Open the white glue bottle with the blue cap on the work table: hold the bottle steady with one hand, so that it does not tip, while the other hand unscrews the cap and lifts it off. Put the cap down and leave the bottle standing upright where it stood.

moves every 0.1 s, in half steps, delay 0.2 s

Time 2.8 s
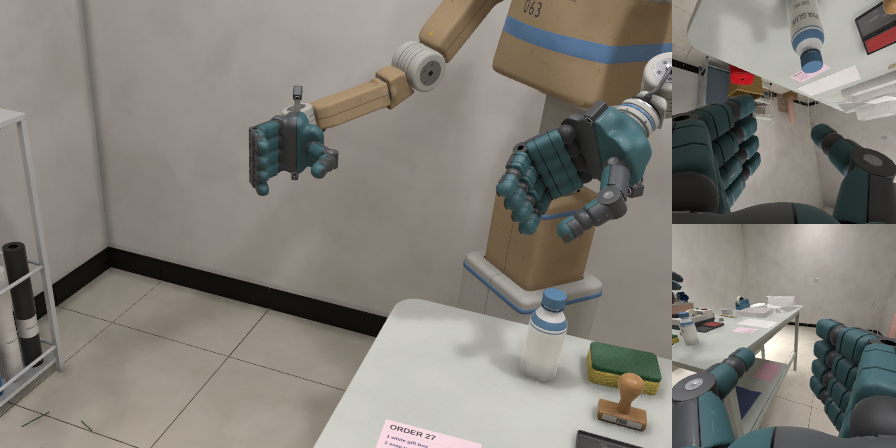C527 R488623544499499400400500501077t500447681i543550684m514550684r486550684l457550684e556597653 L584604465442566453559495420069t500550680i543454683m514454683r486454683l457454683e703538492

R503496495 L534506494530450480500
R503496503 L518502498520470489500
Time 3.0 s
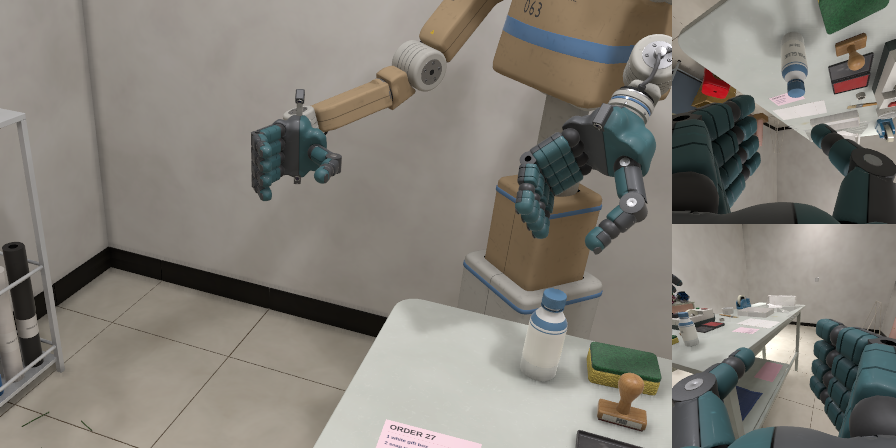C527 R488623542500500400400500500077t500447681i543550684m514550684r486550684l457550684e555596651 L591606464461578451578499437069t500550680i543454683m514454683r486454683l457454683e698545491

hold
hold
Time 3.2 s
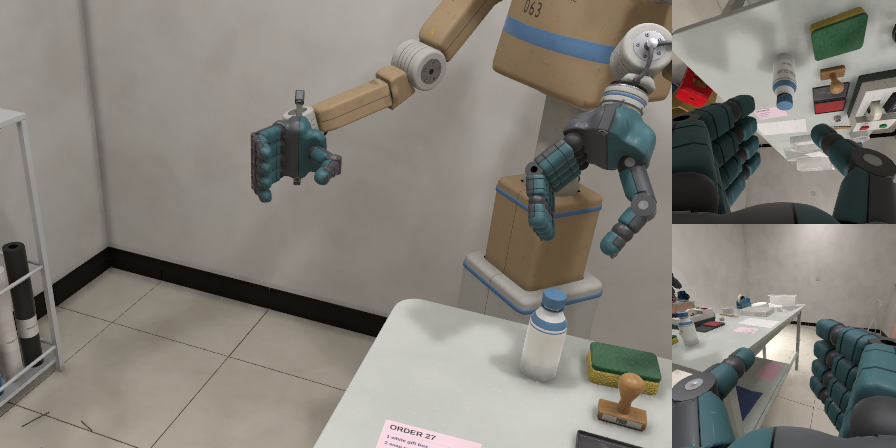C527 R488623541500500400400500500077t500447681i543550684m514550684r486550684l457550684e555596651 L593607464471584454585500447070t500550680i543454683m514454683r486454683l457454683e695550491

L504494501
hold
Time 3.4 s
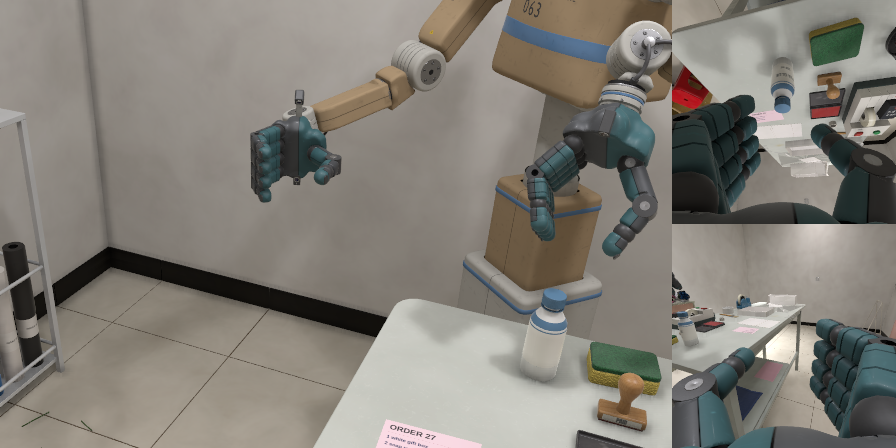C527 R488623541500500400400500500077t500447681i543550684m514550684r486550684l457550684e555596651 L593607464471584454585500448070t500550680i543454683m514454683r486454683l457454683e695550491

hold
hold
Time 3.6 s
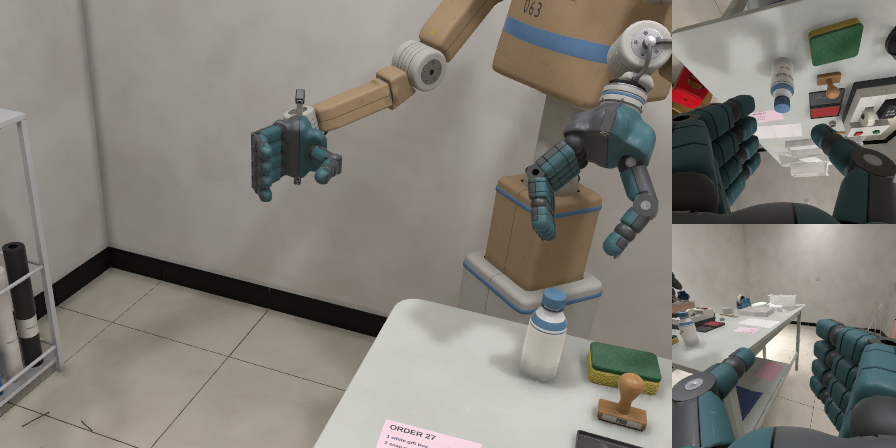C527 R488623542500500400400500500077t500447681i543550684m514550684r486550684l457550684e555596651 L593607464471584454585500448070t500550680i543454683m514454683r486454683l457454683e695550491

R505492505 L503492503
R506490507 L505490505
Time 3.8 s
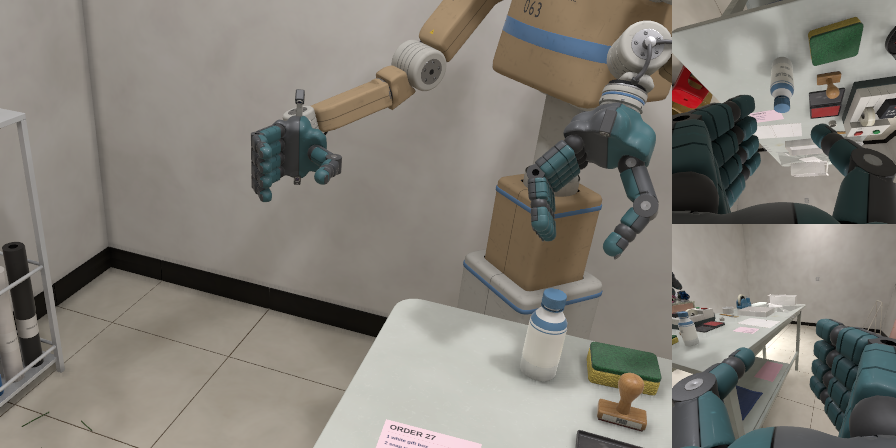C527 R488623541500500400400500500077t500447681i543550684m514550684r486550684l457550684e555596651 L593607463471584454585500448070t500550680i543454683m514454683r486454683l457454683e695550491

hold
hold
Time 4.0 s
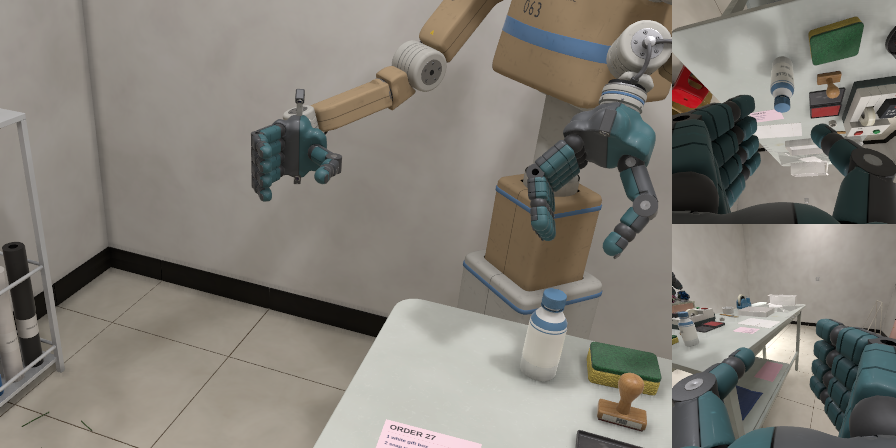C527 R489623542500500400400500500077t500447681i543550684m514550684r486550684l457550684e556597651 L593607464471584453585500448070t500550680i543454683m514454683r486454683l457454683e695549490

L502496501
hold
